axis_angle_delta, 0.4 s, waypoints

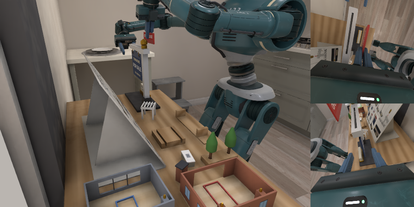R 457 -287 217, 0 88 -48, 100 0 -1, 55. L 408 -125 307, -1 -29 -96, -100 1 1, 4. Base. Camera 722 765 394, -33 -86 -40, -93 36 -1

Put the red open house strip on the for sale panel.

right position: 0.0 0.0 0.0; rotation: 0.85 -0.53 -0.08 0.1
left position: 3.0 -3.8 1.1; rotation: -0.51 -0.85 0.10 0.5; gripper: 0.0
base: 0.0 0.0 0.0
